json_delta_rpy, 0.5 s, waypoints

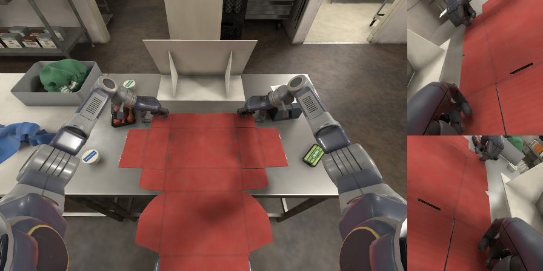R 609 -197 -1, 3 10 -99, 25 96 10, 29, tips 16 17 107, 16 77 108, 6 44 75, -10 40 66, -21 39 59. L 606 203 -1, 3 -10 -99, -27 96 -11, 28, tips 15 -17 107, 16 -77 107, 6 -44 75, -10 -40 67, -21 -39 60. Base. Head 0 55. Camera 107 0 605, 57 0 -82, 0 -100 0

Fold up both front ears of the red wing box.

{"right": {"position": {"x": 0.6, "y": 5.4, "z": 7.8}, "rotation": {"roll": 0.1, "pitch": 0.0, "yaw": 0.0}, "grip": 0.29, "thumb": {"thumb_x": -0.3, "thumb_y": 1.0, "thumb_z": -0.5}, "index": {"index_x": 0.0, "index_y": 0.2, "index_z": 0.0}, "middle": {"middle_x": 0.0, "middle_y": 0.0, "middle_z": 0.1}, "ring": {"ring_x": -0.1, "ring_y": 0.1, "ring_z": 0.0}, "little": {"little_x": 0.3, "little_y": 0.0, "little_z": -0.2}}, "left": {"position": {"x": 0.4, "y": -6.1, "z": 7.6}, "thumb": {"thumb_x": 0.0, "thumb_y": -0.3, "thumb_z": -0.4}, "index": {"index_x": -0.1, "index_y": -0.7, "index_z": 0.5}, "middle": {"middle_x": 0.0, "middle_y": 0.0, "middle_z": 0.1}, "ring": {"ring_x": 0.0, "ring_y": 0.0, "ring_z": 0.1}, "little": {"little_x": 0.2, "little_y": -0.1, "little_z": -0.3}}, "base": {"forward": -0.3, "left": -0.2, "turn_left": 0.0}}
